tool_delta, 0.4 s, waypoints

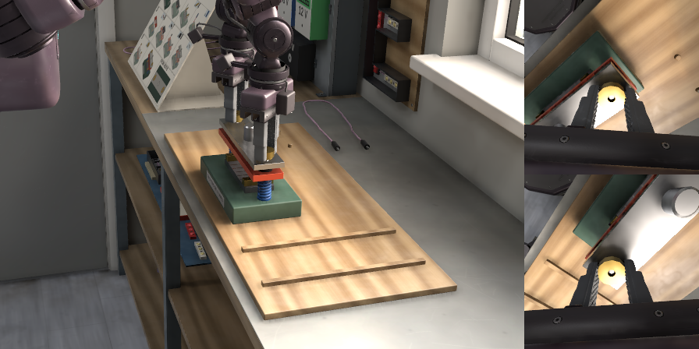R 24 559 1343, 0 100 0, 46 0 89, 29. L -34 558 1524, -1 100 0, 46 1 89, 29. Base. Camera 698, 1 41 91, 100 -3 0

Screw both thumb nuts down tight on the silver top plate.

R500499500500500578471 L500501501500501577471 B500500500
